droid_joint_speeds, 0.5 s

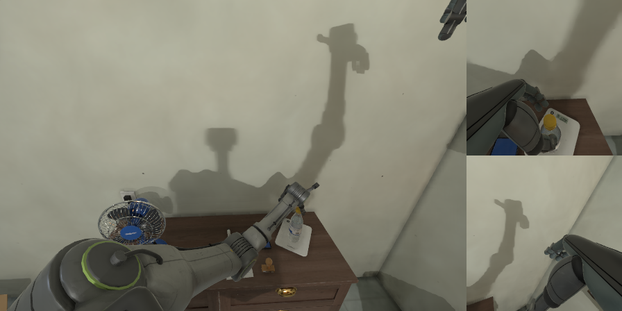R joints 115 10 48 14 -100 31, 774 31 1767, 34 21 -92, 94 -2 34, 114, tips 18 -13 147, 25 124 148, 5 125 149, -15 125 145, -33 123 122. L joints 44 11 68 -11 -76 80, 874 294 1042, 38 -27 -89, -47 -88 7, 60, tips 18 -17 148, 28 -95 149, 7 -94 149, -12 -48 76, -26 -47 68. Torso joints 915. Camera 128 63 1676, 67 61 -43, 67 -74 0

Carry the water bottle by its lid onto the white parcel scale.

[0.00, 0.00, 0.00, 0.00, 0.00, 0.00, 0.00, 0.000, 0.000, 0.000, 0.000, 0.000, 0.000, 0.000, 0.000, 0.000, 0.000, 0.000, 0.000, 0.000, 0.000, 0.000, 0.01, 0.14, 0.46, 0.15, -0.46, -0.10, 0.47, 0.000, 0.000, 0.000, 0.000, 0.000, 0.000, 0.000, 0.000, 0.000, 0.000, 0.002, 0.007, 0.002, 0.000, 0.004, 0.000]
